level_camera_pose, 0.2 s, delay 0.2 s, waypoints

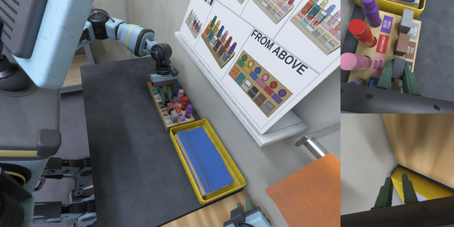R 281 574 128, 41 61 68, -66 71 -24, 20. L 34 579 564, 17 87 -46, -94 -1 -35, 19. Base. Camera 1440, 7 77 64, 100 -9 0
R570644282541561568434571476020 L508645391517587454406499465019 B500500500

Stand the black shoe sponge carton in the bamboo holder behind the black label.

L508645391516587454407499464016
